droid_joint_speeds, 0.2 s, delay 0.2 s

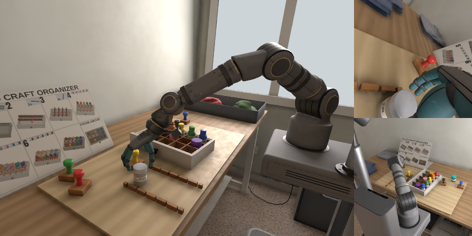R joints -55 53 -23 72 50 26 -42, 498 419 73, 0 0 -100, 65 76 0, 54, tips 13 6 105, 18 73 105, 3 72 105. Torso joints 506. Base. Camera 123 840 421, 48 -82 -32, -86 -52 4

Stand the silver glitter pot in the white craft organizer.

[0.00, 0.00, 0.00, 0.00, 0.00, 0.00, 0.00, 0.34, -0.001, 0.007, 0.000, 0.000, -0.005, 0.000, 0.000, -0.005, 0.000, 0.000, 0.000, 0.000, 0.00]
